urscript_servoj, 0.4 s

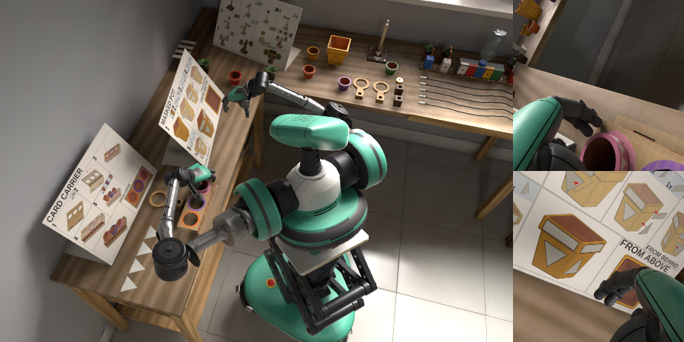R joints 85 18 -51 92 53 -85 17, 611 21 877, 1 -2 -100, 78 63 -1, 79, tips 15 0 125, 24 94 125, 7 94 125, -10 40 66, -21 40 59. L joints 71 110 -61 135 122 -48 -64, 392 287 806, 18 5 -98, -26 97 0, 77, tips 15 -2 125, 24 -96 125, 6 -92 125, -10 -40 62, -22 -40 55. Torso joints 114. Base. Camera -447 492 2153, 49 -26 -83, -47 -88 0
servoj([1.4922, 0.3149, -0.8937, 1.6005, 0.9273, -1.4907, 0.3011]) # right
rq_move(45) # right
set_thumb([0.015, 0.000, 0.125]) # right
set_index([0.024, 0.094, 0.125]) # right
set_middle([0.007, 0.094, 0.125]) # right
set_ring([-0.010, 0.040, 0.066]) # right
set_little([-0.021, 0.040, 0.059]) # right
servoj([1.2389, 1.9183, -1.0583, 2.3547, 2.1252, -0.8295, -1.1244]) # left
rq_move(49) # left
set_thumb([0.015, -0.002, 0.125]) # left
set_index([0.024, -0.096, 0.125]) # left
set_middle([0.006, -0.092, 0.125]) # left
set_ring([-0.010, -0.040, 0.062]) # left
set_little([-0.022, -0.040, 0.055]) # left
set_torso([0.114])
set_base([0.000, 0.000, 0.0000])

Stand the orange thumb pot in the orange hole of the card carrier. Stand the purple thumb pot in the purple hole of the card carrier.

set_thumb([0.015, 0.000, 0.124]) # right
servoj([1.2781, 1.9325, -0.9930, 2.3560, 2.1714, -0.9022, -1.0902]) # left
rq_move(52) # left
set_thumb([0.015, -0.001, 0.125]) # left
set_index([0.024, -0.093, 0.125]) # left
set_middle([0.006, -0.093, 0.125]) # left
set_ring([-0.010, -0.041, 0.065]) # left
set_little([-0.021, -0.040, 0.059]) # left
set_base([0.000, 0.000, -0.0002])
